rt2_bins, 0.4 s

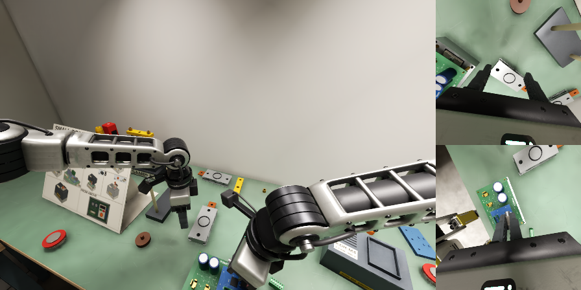R 317 15 139, 11 32 -94, 94 -33 0, 8. L 440 180 101, 0 0 -100, 94 35 0, 71. Base. Camera 129 17 525, 85 17 -50, 19 -98 0

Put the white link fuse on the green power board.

0 107 178 113 129 129 159 254 128 128 128 128 128 128 91 128 128 128
